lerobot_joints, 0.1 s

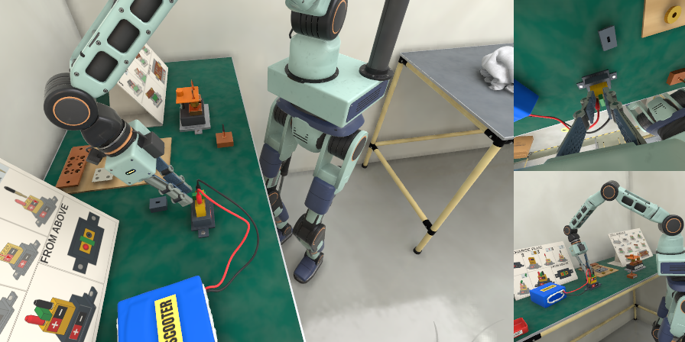R joints -11 51 -19 82 24 75 18, 506 32 99, -37 17 -91, -56 -83 7, 20. Torso joints 425. Base. Camera 678 444 585, -49 -50 -71, -71 70 -1
{"j1.pos": -10.8, "j2.pos": 51.0, "j3.pos": -19.5, "j4.pos": 81.8, "j5.pos": 24.0, "j6.pos": 74.6, "j7.pos": 18.3, "grip.pos": 15, "t1.pos": 425.3, "forward.pos": 0.0, "left.pos": 0.0, "turn_left.pos": 0.0}

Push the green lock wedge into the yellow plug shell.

{"j1.pos": -8.5, "j2.pos": 52.6, "j3.pos": -19.8, "j4.pos": 74.5, "j5.pos": 23.2, "j6.pos": 80.1, "j7.pos": 18.6, "grip.pos": 15, "t1.pos": 425.4, "forward.pos": 0.0, "left.pos": 0.0, "turn_left.pos": 0.0}
